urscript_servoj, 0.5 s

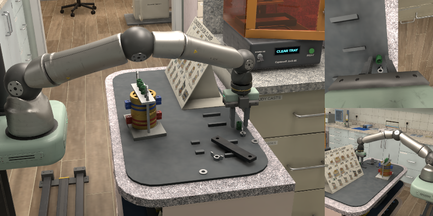R joints 20 66 40 57 -40 69 -72, 726 -31 32, 0 0 -100, 100 -4 0, 35. Torso joints 482. Base. Camera 283 -1300 741, 13 89 -44, 99 -15 -3
servoj([0.3499, 1.1582, 0.7059, 0.9902, -0.6920, 1.2003, -1.2582])
rq_move(174)
set_torso([0.482])
set_base([0.000, 0.000, 0.0000])

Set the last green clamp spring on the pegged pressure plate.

servoj([0.3494, 1.1461, 0.7083, 0.9875, -0.6858, 1.2140, -1.2607])
rq_move(232)
